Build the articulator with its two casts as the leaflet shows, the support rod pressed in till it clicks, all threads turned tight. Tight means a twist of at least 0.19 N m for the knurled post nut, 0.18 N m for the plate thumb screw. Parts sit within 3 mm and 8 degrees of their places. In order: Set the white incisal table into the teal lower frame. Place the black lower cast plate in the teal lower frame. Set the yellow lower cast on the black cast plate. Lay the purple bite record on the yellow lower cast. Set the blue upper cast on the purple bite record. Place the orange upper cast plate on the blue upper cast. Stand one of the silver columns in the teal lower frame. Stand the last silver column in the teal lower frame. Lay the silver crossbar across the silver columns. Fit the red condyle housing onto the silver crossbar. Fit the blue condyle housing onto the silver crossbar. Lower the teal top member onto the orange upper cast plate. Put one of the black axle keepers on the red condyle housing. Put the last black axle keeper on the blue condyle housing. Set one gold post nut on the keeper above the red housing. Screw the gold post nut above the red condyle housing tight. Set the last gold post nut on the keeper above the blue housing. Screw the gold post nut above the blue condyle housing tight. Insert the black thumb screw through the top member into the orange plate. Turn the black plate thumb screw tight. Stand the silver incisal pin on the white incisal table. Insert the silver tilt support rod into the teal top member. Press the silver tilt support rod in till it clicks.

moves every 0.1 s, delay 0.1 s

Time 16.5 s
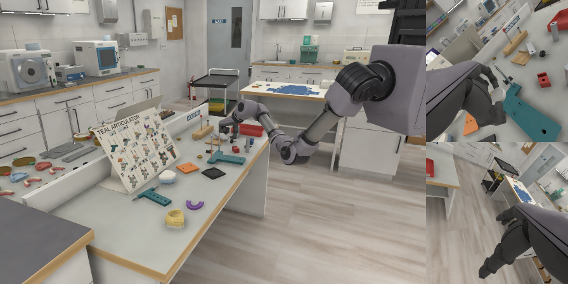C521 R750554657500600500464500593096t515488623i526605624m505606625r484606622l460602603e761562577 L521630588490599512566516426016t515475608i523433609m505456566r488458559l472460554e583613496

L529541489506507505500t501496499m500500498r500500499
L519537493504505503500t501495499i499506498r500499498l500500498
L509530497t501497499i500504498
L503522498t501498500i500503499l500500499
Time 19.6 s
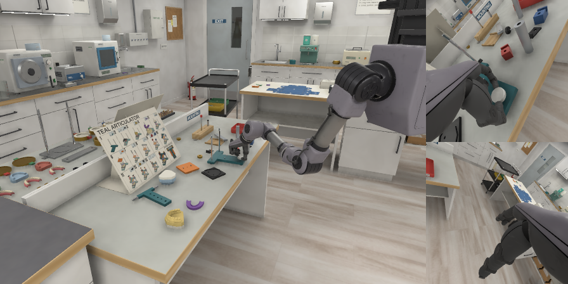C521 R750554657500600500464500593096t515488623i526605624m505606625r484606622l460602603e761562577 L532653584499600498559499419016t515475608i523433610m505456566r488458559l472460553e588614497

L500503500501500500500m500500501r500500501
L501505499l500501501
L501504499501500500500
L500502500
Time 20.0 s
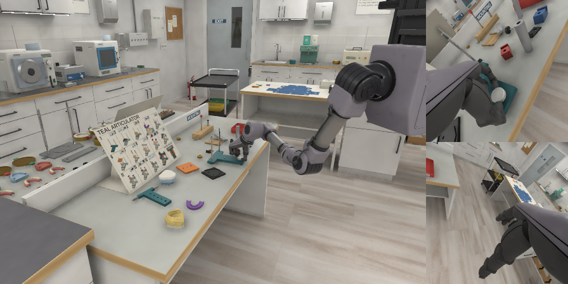C521 R750554657500600500464500593096t515488623i526605624m505606625r484606622l460602603e761562577 L532655584499600499559500419016t515475608i523433610m505456566r488458559l473461553e588615496

hold
hold
Lt501498500i500503499
Lt500499500i500501500
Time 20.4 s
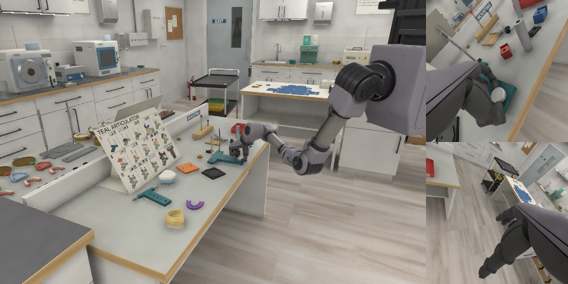C521 R750554657500600500464500593096t515488623i526605624m505606625r484606622l460602603e761562577 L532655584499600500559500419016t515476608i523433610m505456567r488458559l473461554e588615496

Lt500501500i500499500
hold
Lt500501500i500499500
Lt500501500i500499500
Lt500504500i500497500
Lt500508501i501492500m500500502r500501502l500500502
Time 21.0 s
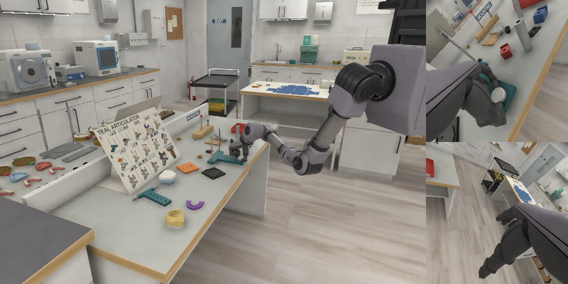C521 R750554657500600500464500593096t515488623i526605624m505606625r484606622l460602603e761562577 L532655584499600500559500419019t515478608i523431610m505456567r488458559l473461554e588615496

Lt501506500i501491500m500501505r500501504l500501504
Li501492500m500500505r500501505l500501504
L501499500i500499500m500500505r500501504l500501503
L500492500m500500503r500501503l500500502
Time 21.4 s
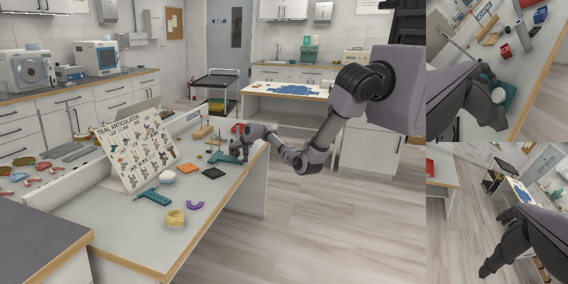C521 R750554657500600500464500593096t515488623i526605624m505606625r484606622l460602603e761562577 L532655584499600500559500419029t516484608i524422610m505456572r489460564l473462558e588615496

L500484500t500499500
L499481500i500502500m500500501r500500501l500500501
L500482500i500501500
L500489500
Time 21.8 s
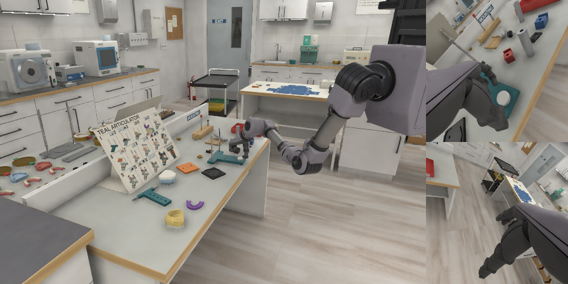C521 R750554657500600500464500593096t515488623i526605624m505606625r484606622l460602603e761562577 L532647584499600500559500419027t516483608i523425610m505456574r489460566l473463559e587614496

hold
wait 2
Lt499501503i500497505m500500504
Lt499508511i501487513m500496522
Lt499520515i502476515m500473543
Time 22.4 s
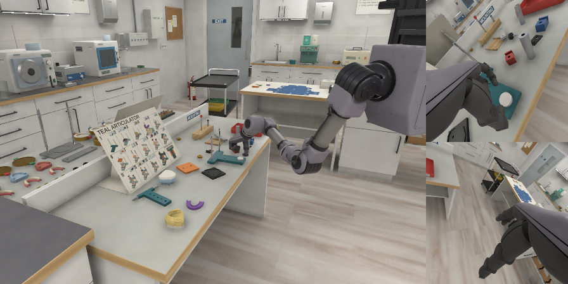C521 R750554657500600500464500593096t515488623i526605624m505606625r484606622l460602603e761562577 L532647584499600500559500419029t515483610i524423613m505457576r489460566l473463559e587614496

Lt500525511i502477509m500448545
Lt500521504i502483502m500444529
Lm500463508
Lt500505499m500482500
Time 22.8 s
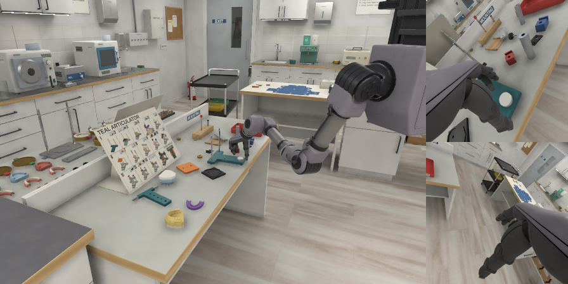C521 R750554657500600500464500593096t515488623i526605624m505606625r484606622l460602603e761562577 L532647584499600500559500419096t515511623i526395624m505400626r489460566l473463559e587614496

hold
hold
hold
L498488498
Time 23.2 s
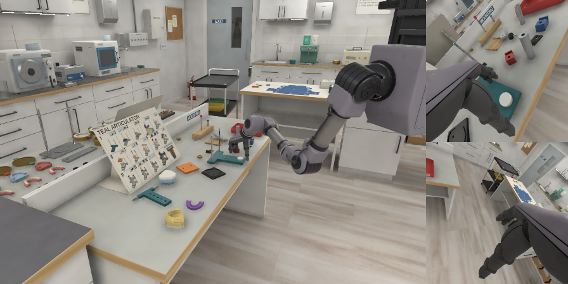C521 R750554657500600500464500593096t515488623i526605624m505606625r484606622l460602603e761562577 L532647584499600500559500419096t515512623i526394624m505394625r489460566l473463559e587614496

L492478493500499500500
L476482479500498500500
L459493464500497500500
L446499451500497500500
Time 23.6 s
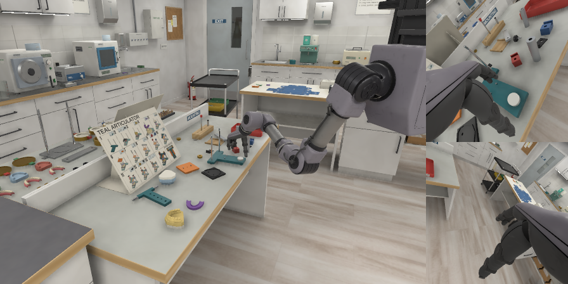C521 R750554657500600500464500593096t515488623i526605624m505606625r484606622l460602603e761562577 L525641578499600500560500420096t515512623i526394624m505394625r489460566l473463559e577613489

L440500447500496499500
L444506450500496499500
L456512460500497500500
L475521476500498500500
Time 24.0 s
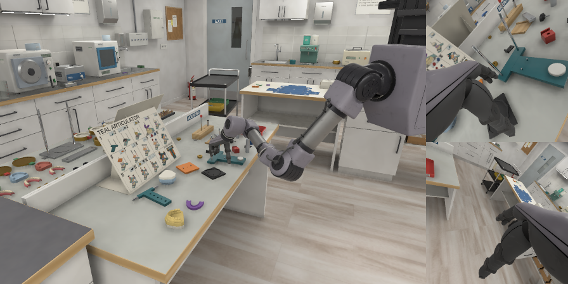C521 R750554657500600500464500593096t515488623i526605624m505606625r484606622l460602603e761562577 L501643556500600500565500424096t515512623i526394624m505394625r489460566l473463559e558605467

L489524489
L498518498
hold
hold
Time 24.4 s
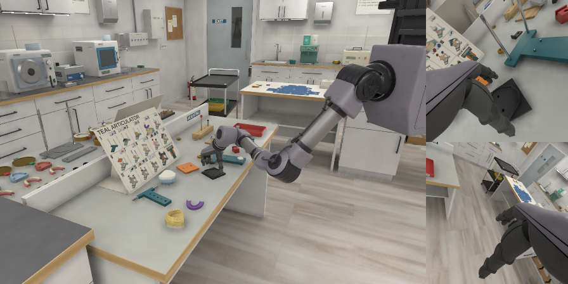C521 R750554657500600500464500593096t515488623i526605624m505606625r484606622l460602603e761562577 L498650553500600500565500424096t515512623i526394624m505394625r489460566l473463559e558605466

hold
hold
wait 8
L500501500
L500507500
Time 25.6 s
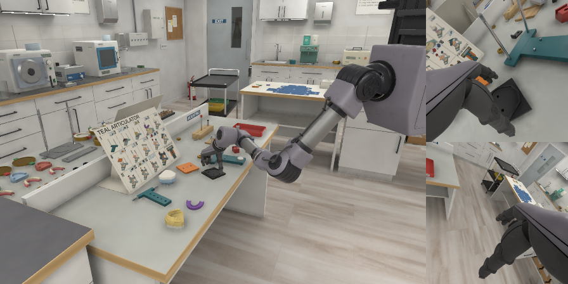C521 R750554657500600500464500593096t515488623i526605624m505606625r484606622l460602603e761562577 L498650553500600500565500424096t515512623i526394624m505394625r489460566l473463559e558605466

L500513500
L500514500
L500511500
L500506500
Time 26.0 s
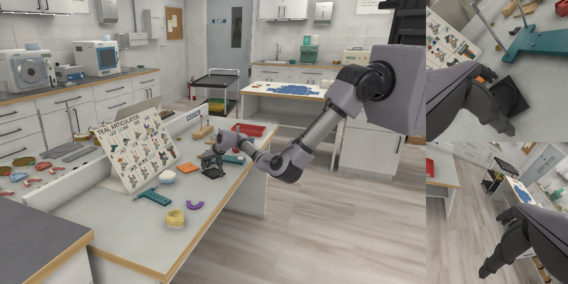C521 R750554657500600500464500593096t515488623i526605624m505606625r484606622l460602603e761562577 L498655553500600500565500424096t515512623i526394624m505394625r489460566l473463559e560606468

hold
hold
L500501500
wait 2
Lt500493501i499505501m500502500
Lt500490501i499509501m500505500
Lt500488501i499511501m500509500
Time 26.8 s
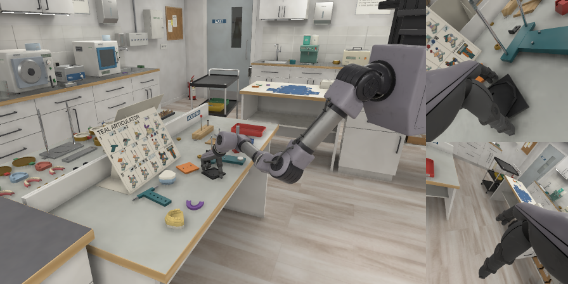C521 R750554657500600500464500593096t515488623i526605624m505606625r484606622l460602603e761562577 L498655553500600500565500424095t515506624i525399625m505395625r489460566l473463559e560606468

Li499511500m500511500
Lt500493500i499505500m500512500
Lt500494501i500502501m500500501
Lt501487501i500505501m500499501r500500498l500500498
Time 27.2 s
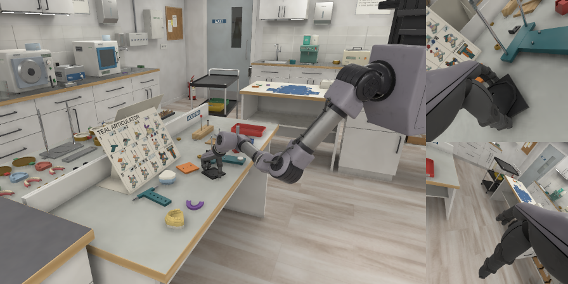C521 R750554657500600500464500593096t515488623i526605624m505606625r484606622l460602603e761562577 L498655553500600500565500424083t515501624i525404625m505404625r489460566l473463559e560606468

Lt501480501i499510502m500503501r500500497
Lt501480500i499512501m500505500l500500497
Lt501480500i499513501m500507500r500500497
Lr500500497l500500498
Ll500500498
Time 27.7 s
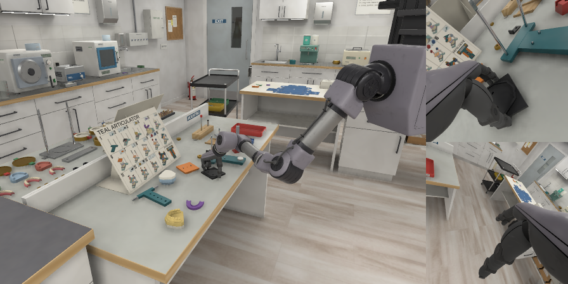C521 R750554657500600500464500593096t515488623i526605624m505606625r484606622l460602603e761562577 L498655553500600500565500424081t514499624i525404625m505403625r489460562l473463556e560606468

Lr500500497l500500498
L500499500
L500489500t502480500r500499497l500499498
L500476500
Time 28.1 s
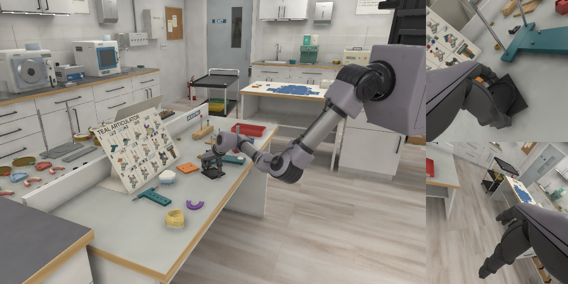C521 R750554657500600500464500593096t515488623i526605624m505606625r484606622l460602603e761562577 L498654553500600500565500424081t514499624i525404625m505403625r489460558l473462554e560606467

L499461500
L499452500t503480500r500499499l500499498
L499447501
L500447501
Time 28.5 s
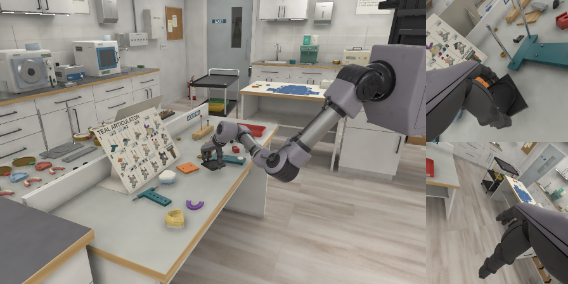C521 R750554657500600500464500593096t515488623i526605624m505606625r484606622l460602603e761562577 L498638553500600500565500424081t515499624i525404625m505403625r488459557l473461552e553600464

L501445503500503500500i499513501r500499499l500499499
L504446507500507499500
L510452520500517499500
L518464533500527500500
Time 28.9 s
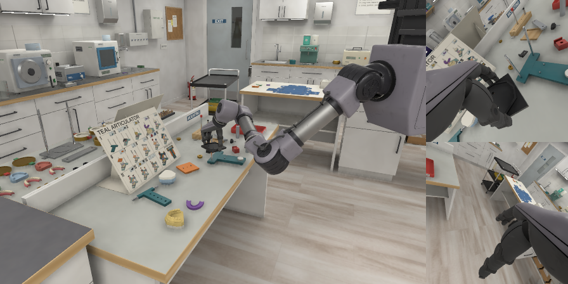C521 R750554657500600500464500593096t515488623i526605624m505606625r484606622l460602603e761562577 L499616555500600500560500420081t515499624i525404625m505403625r488457556l472460551e544592465

L523481541500533500500
L523493543500535500500
L522500543500535500500
L523503543500536500500
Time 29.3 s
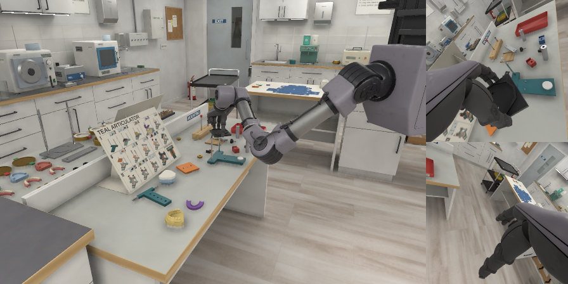C521 R750554657500600500464500593096t515488623i526605624m505606625r484606622l460602603e761562577 L509609574500600500510500401081t515499624i525404625m505403625r488457556l472460551e547593487

L522514540500534500500
L519527536501530500500
L514536524501520500500
L507537512501510501500
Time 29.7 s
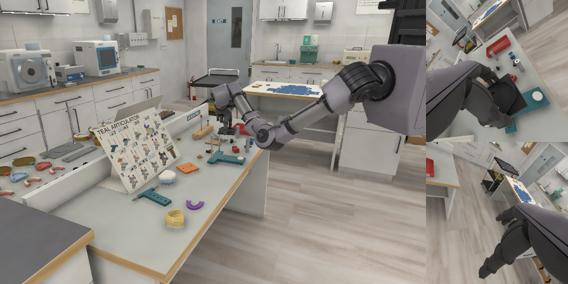C521 R750554657500600500464500593096t515488623i526605624m505606625r484606622l460602603e761562577 L516617588500600500471500404081t515499624i525404625m505403625r488457556l472460551e554592506

L502534503500503501500t501481500
L500531501
L499528500
L499528499
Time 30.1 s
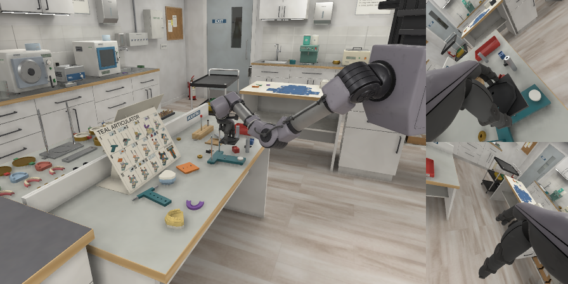C521 R750554657500600500464500593096t515488623i526605624m505606625r484606622l460602603e761562577 L517632590500600500466500406081t515499624i525404625m505403625r488457556l472460551e557594507

L500528499
L500527500
L500527500
L500524500
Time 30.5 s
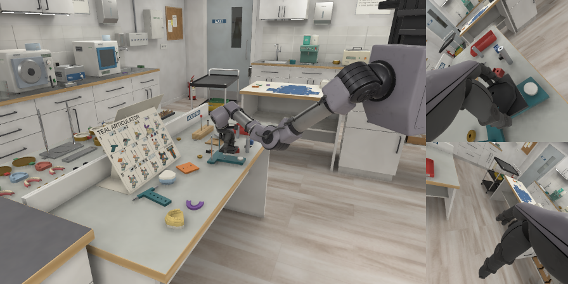C521 R750554657500600500464500593096t515488623i526605624m505606625r484606622l460602603e761562577 L517644590500600500466500406081t515499624i525404625m505403625r488457556l472460551e559595508

L500514500
L500505500
hold
hold
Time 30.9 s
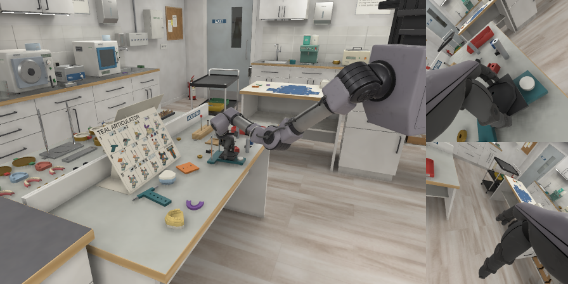C521 R750554657500600500464500593096t515488623i526605624m505606625r484606622l460602603e761562577 L517647590500600500466500406081t515499624i525404625m505403625r488457556l472460551e560595508

L500503500
L500507500499499500500
L501508501
L501507501500499501500
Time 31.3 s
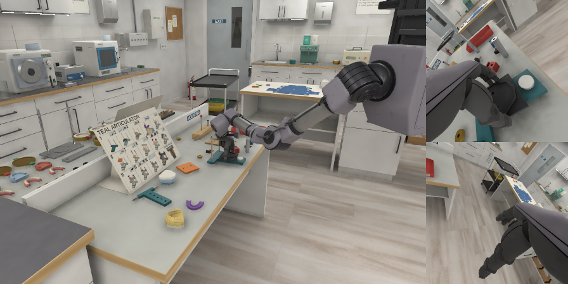C521 R750554657500600500464500593096t515488623i526605624m505606625r484606622l460602603e761562577 L517650590500600499467499406081t514499624i525404625m505403625r488457556l472460551e560595509

L500505500
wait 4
Lt502485500i499510501m500505500
Lt501495500i500503500m500502500
Lt500501500i500499500m500499500
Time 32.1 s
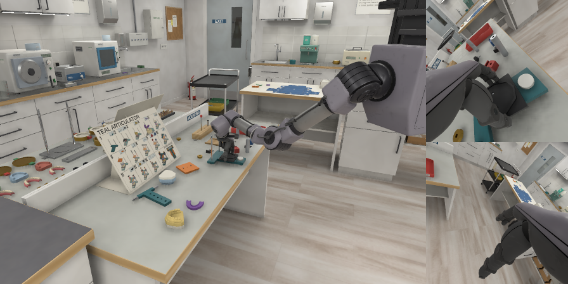C521 R750554657500600500464500593096t515488623i526605624m505606625r484606622l460602603e761562577 L517651590499600500467499405082t514500624i525404625m505403625r488457556l472460551e561596509

hold
Li500499500m500499500
Lt500500501i500499500m500499500
Lt500502500i500497500m500497500
Lt500508499i500495500m500494500r500501503l500501502
Lt501507499m500495500r500502506l501502505
Lt501505500i500499500m500498500r500503507l501502507
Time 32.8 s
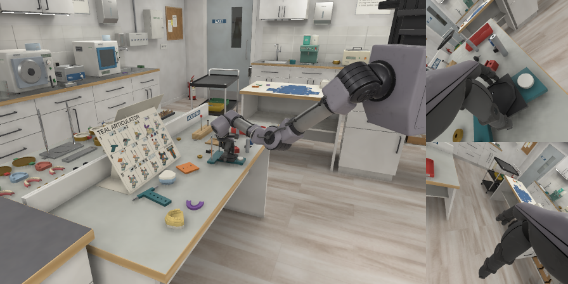C521 R750554657500600500464500593096t515488623i526605624m505606625r484606622l460602603e761562577 L517651590499600500467499405096t514508624i526397625m505397625r488459559l473461553e561596508

Lm500501500r500501506
Lr500500504l500500504
L500498500t500499500r500500503l500500502
L500488500m500501500
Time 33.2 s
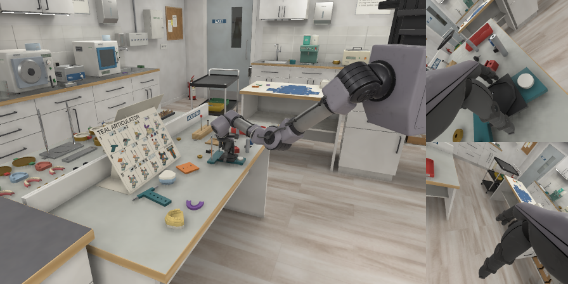C521 R750554657500600500464500593096t515488623i526605624m505606625r484606622l460602603e761562577 L517651590499600500467499405096t515509624i526398625m505397625r489460565l473462558e561596508

L500475500
L500462500
L500454500
L499447500
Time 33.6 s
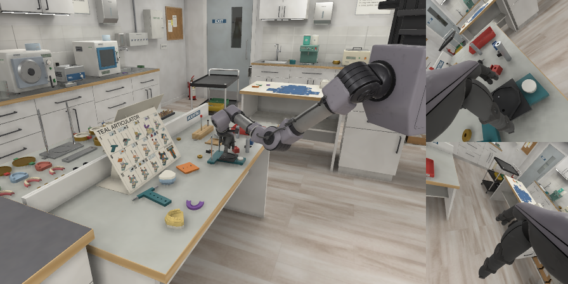C521 R750554657500600500464500593096t515488623i526605624m505606625r484606622l460602603e761562577 L518639590499600500467499405096t515509624i526398625m505398625r489460566l473462559e559595506

L499445500500500499500
L500445500
L500449500
L500459500
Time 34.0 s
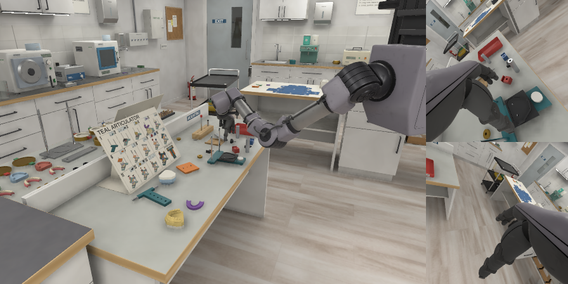C521 R750554657500600500464500593096t515488623i526605624m505606625r484606622l460602603e761562577 L517616590499600500468500405096t515509624i526398625m505398625r489460566l473462559e554590508

L500469500
L500483500
hold
L500500500
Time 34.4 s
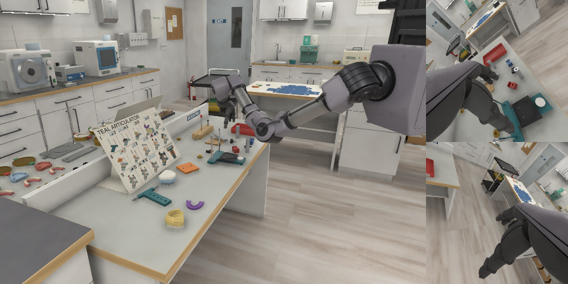C521 R750554657500600500464500593096t515488623i526605624m505606625r484606622l460602603e761562577 L517605590499600500468500405096t515509624i526398625m505398625r489460566l473462559e552588509

hold
hold
B503500506
B507501516
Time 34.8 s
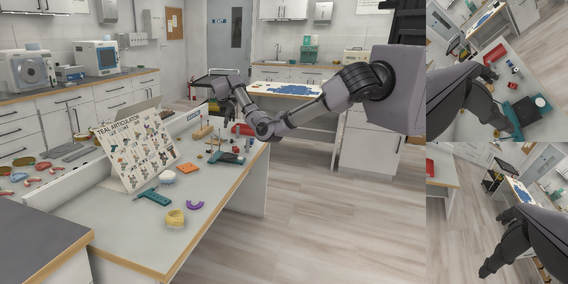C521 R750554657500600500464500593096t515488623i526605624m505606625r484606622l460602603e760562577 L517605590499600500468500405096t515509624i526398625m505398625r489460566l473462559e552587509

B512503529
B516504540
L500500500 B521505551
B524505559
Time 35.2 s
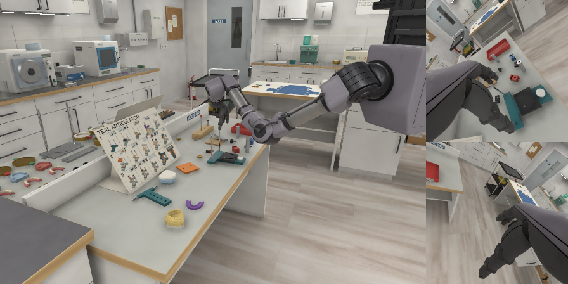C521 R730554668500600500456500590096t515488623i526605624m505606625r484606622l460602603e745562593 L505605580499600500476500403096t515509624i526398625m505398625r489460566l473462559e546588502

B527506567
B530507573
B532508578
B533509581
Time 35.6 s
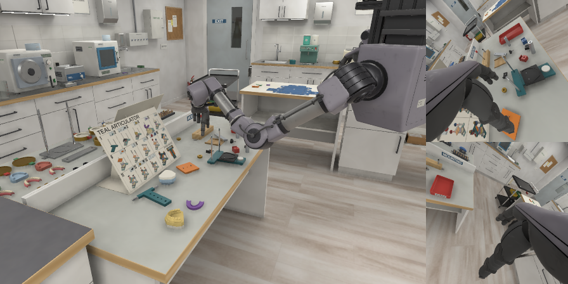C521 R685554688500600500439500579096t515488623i526605624m505606625r484606622l460602603e713562617 L481606557499600500496500400096t515509624i526398625m505398625r489460566l473462559e537588487

B533509582
B532509581
B531508577
B529507571
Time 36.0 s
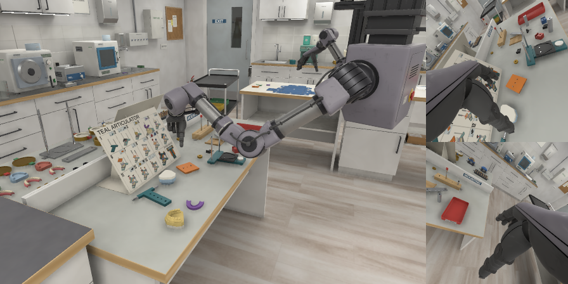C521 R627554698500600500422500562096t515488623i526605624m505606625r484606622l460602603e671562636 L460605522499600500520500402096t515509624i526398625m505398625r489460566l473462559e530588468

B526506564
B522506556
B519505547
B515503537
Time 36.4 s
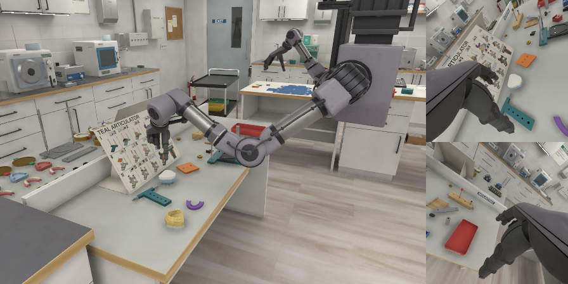C521 R578554695500600500411500546096t515488623i526605624m505606625r484606622l460602603e639562643 L448605491500600500538500408096t515509624i526398625m505398625r489460566l473462559e528588454

B510502525
B505501513
hold
hold
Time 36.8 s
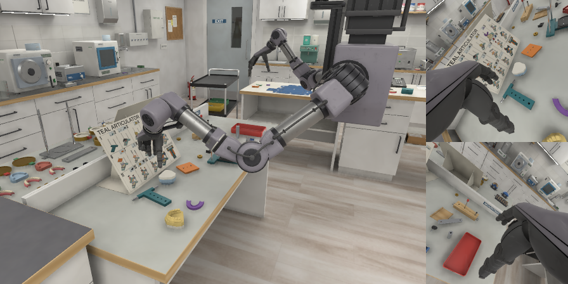C521 R566554693500600500409500542096t515488623i526605624m505606625r484606622l460602603e630562644 L447605483500600500543500410096t515509624i526398625m505398625r489460566l473462559e528588450

hold
hold
L501501499t500499500i500501500m500501500
L506508494500502500500t500496501i500503501
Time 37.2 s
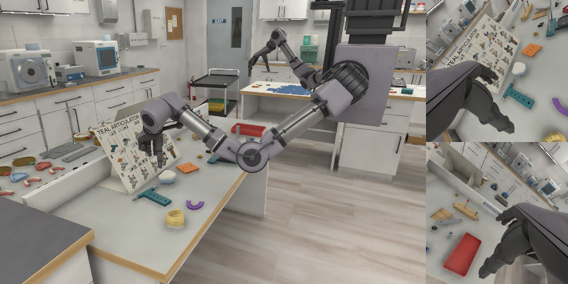C521 R567554694500600500409500542096t515488623i526605624m505606625r484606622l460602603e630562644 L447606483500600499543500410095t515508624i526398625m505398625r489460566l473462559e528588450

L512516487500505500500t500491502i500505501m500504500r500500499
L520526478500509500500t500498500i500502500m500502500r500500501
L525534471500511500500t500501500
L531542465501513499500r500500501
